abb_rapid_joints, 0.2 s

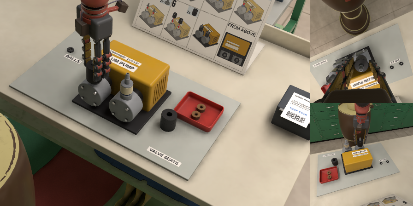R joints 6 4 38 105 -1 33 -167, 483 -52 957, -1 -1 -100, 32 95 -1, 52. Torso joints 270. Camera -322 -680 1880, 61 33 -72, 55 -83 9
MoveAbsJ [6.3,4.1,38.0,105.5,-1.0,32.7,-167.1], vmax, fine, tool0;
g_MoveTo 51.9;
Set_torso [270.2];

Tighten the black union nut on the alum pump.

MoveAbsJ [6.3,4.1,38.0,105.5,-1.0,32.7,-167.0], vmax, fine, tool0;
g_MoveTo 32.9;
